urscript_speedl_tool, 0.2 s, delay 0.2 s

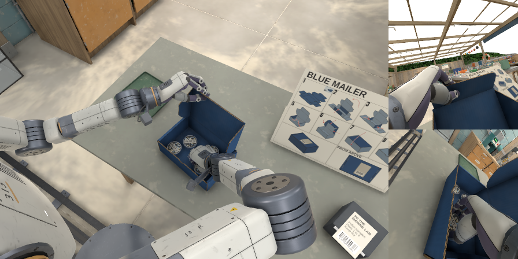R 13 858 357, 3 100 2, -57 0 82, 46, tips 15 14 124, 22 74 125, 4 77 125, -12 70 122, -28 72 109. L 25 606 489, 84 54 7, -45 76 -47, 0, tips 16 -39 124, 21 -52 126, 5 -51 123, -13 -48 122, -28 -49 109. Base. Camera 1656, -1 86 52, 100 1 0

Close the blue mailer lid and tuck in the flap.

speedl(in_tool([0.000, 0.000, 0.000, 0.00, 0.00, 0.00]), a=5) # right
rq_move(171) # right
set_thumb([0.000, 0.000, 0.000]) # right
set_index([0.000, 0.000, 0.000]) # right
set_middle([0.000, 0.000, 0.000]) # right
set_ring([0.000, 0.000, 0.000]) # right
set_little([0.000, 0.000, 0.000]) # right
speedl(in_tool([-0.023, 0.025, 0.025, 0.52, -0.02, 0.39]), a=5) # left
rq_move(255) # left
set_thumb([0.000, 0.000, 0.000]) # left
set_index([0.000, 0.000, 0.000]) # left
set_middle([0.000, 0.000, 0.000]) # left
set_ring([0.000, 0.000, 0.000]) # left
set_little([0.000, 0.000, 0.000]) # left
set_base([0.000, 0.000, 0.00])
